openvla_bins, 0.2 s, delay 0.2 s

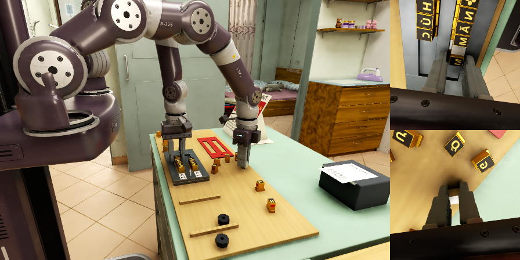R 162 106 745, 0 95 32, 53 -27 81, 17. L -63 90 759, -1 94 33, -96 8 -25, 26. Base. Camera 375, 0 -95 -32

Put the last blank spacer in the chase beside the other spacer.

119 111 123 128 136 131 0 125 118 133 128 156 138 79 128 128 128
